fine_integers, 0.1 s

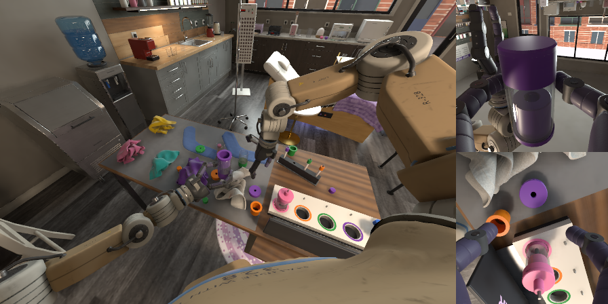R 382 -281 1023, 0 0 -100, 36 -93 0, 69, tips 0 -43 146, 0 43 146. L 404 -132 1081, 35 -94 0, 94 35 0, 42, tips 0 27 145, 0 -31 146. Base. Head -22 46. Camera 79 -12 1513, 65 -27 -71, -38 -93 1
38179,-28145,102261,30875,5739,-30,6905,0,-4306,14573,0,4259,14646,40433,-13167,108089,9411,13563,-9398,4189,0,2726,14510,0,-3123,14575,0,0,0,-3848,8011

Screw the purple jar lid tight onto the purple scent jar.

38158,-28176,101429,30864,5738,-36,6942,0,-4332,14574,0,4294,14647,40452,-13090,108108,9403,13559,-9404,2737,0,-113,13343,0,1090,12780,7,5,1,-3841,8013
